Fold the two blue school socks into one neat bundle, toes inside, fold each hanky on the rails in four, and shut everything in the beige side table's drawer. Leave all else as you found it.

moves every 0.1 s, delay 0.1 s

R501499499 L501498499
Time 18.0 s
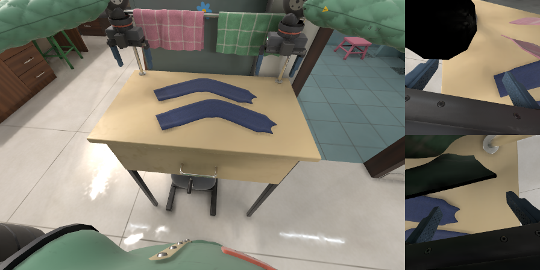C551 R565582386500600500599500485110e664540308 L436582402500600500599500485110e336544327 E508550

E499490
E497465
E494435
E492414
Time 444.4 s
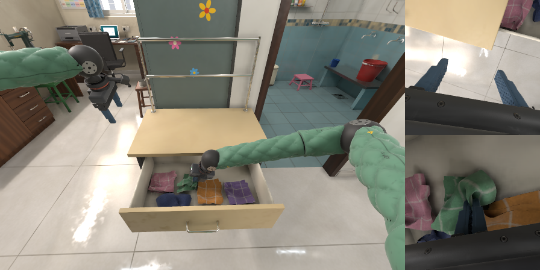C540 R491681375465592520594533509002e625584344 L414590391500597524502524403081e321531292 E500539

R501498499
hold
R500499500500499499500
R499499500501498497500
R498499501503497495500
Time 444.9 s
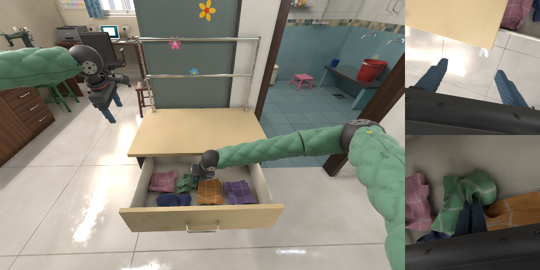C540 R490681376467592520594532510002e624583345 L414590391500597524502524403081e321531292 E500539

R497498503504496494500
R497498504503495493510
R497498503503496492507
R499499501502499492516
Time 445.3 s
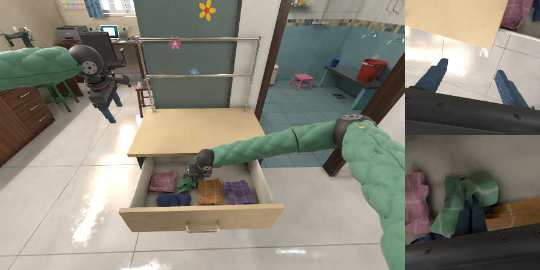C540 R489681377475594522596522518009e618580348 L414590391500597524502524403081e321531292 E500539

R501499501502501492500
R503498501502502492517
R503497500501501493500
R502497499500501495505
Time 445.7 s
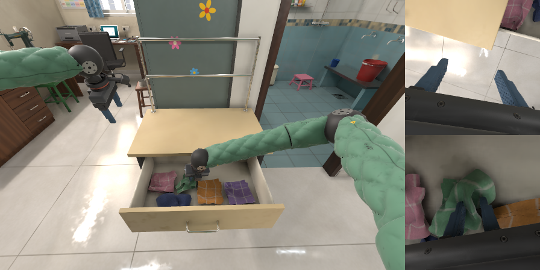C540 R490681378486596525598511517026e613578351 L414590390500597524502524403081e321530292 E500539

R502497499501502496500
R502495498501501496505
R502490498
R503486497500501498504
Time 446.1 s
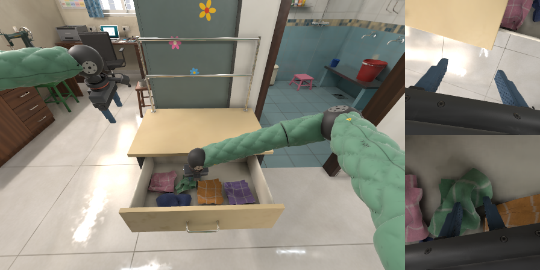C540 R490679377491596525599505515036e611575353 L414590390500597524502524403081e321530292 E500539

R504482495500502499500
R503480493500503500500
R503481492
R502482490499502500500
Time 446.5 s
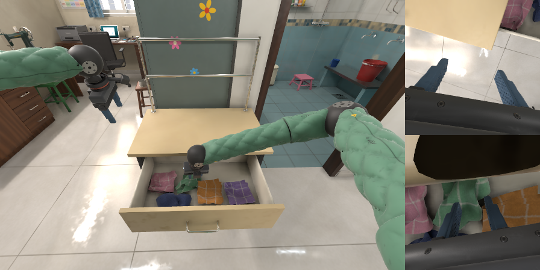C540 R491672375492596526599505512040e613572353 L414590390500597524502524403081e321530292 E500539

R503479488499503500500
R504476487499504500500
R505474487498503500500
R506472488498503499500
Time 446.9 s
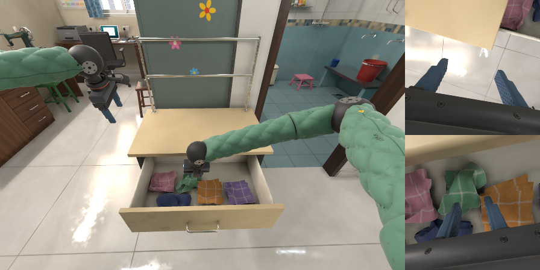C540 R493663370493597524600505508040e615567352 L414590390500597524502524403081e321530292 E500539

R506472489498503500500e504485499
R506476490498503500500e504487499
R506478493498502500500e503488499
R505484495499502500500e502495499
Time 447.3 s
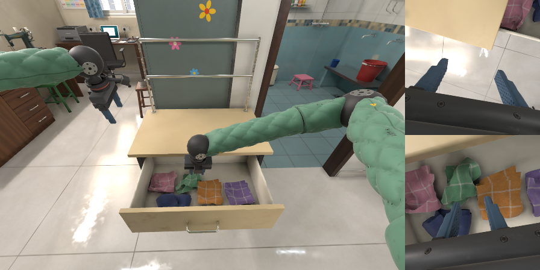C540 R495653367495597522600505504040e618561351 L414590391500597524502524403081e321531292 E500539

Re499498500
hold
hold
hold
L501498499500500500460
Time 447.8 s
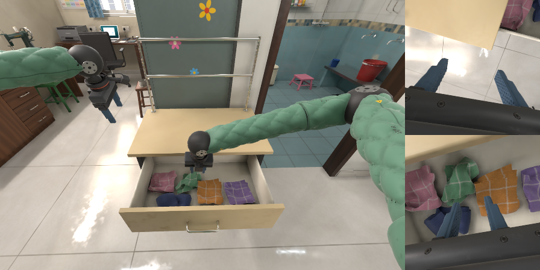C540 R495651366495597522600505502040e618560351 L414590391500597524502524403081e321530292 E500539

L501498499500500500460
L501498499500500500460
L501498499500500500460
L501498499500500500463
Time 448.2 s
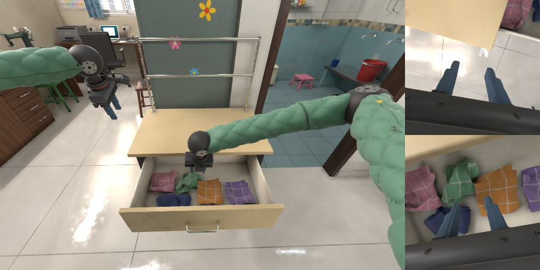C540 R495651366495597522600505502040e619560351 L414590391500597524502524403026e321530292 E500539

hold
hold
hold
R499502500
R498507502500500499496
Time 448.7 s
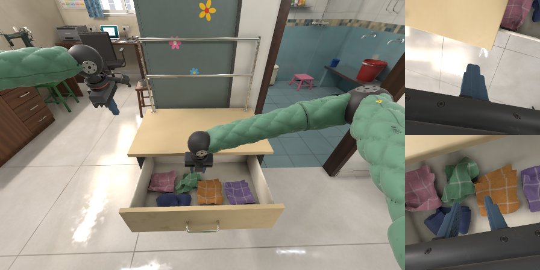C540 R495651366495597522600505502040e618560351 L414590391500597524502524403000e321530292 E500539

R497514504
R496519506500500499497
R496521506
R496522506
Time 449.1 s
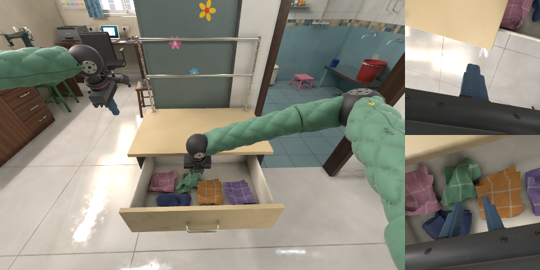C540 R493658368496598521600503502033e615564352 L414590391500597524502524403000e321530292 E500539

R498521506
R499522504500500499500
R500522504
R499522504500500500497
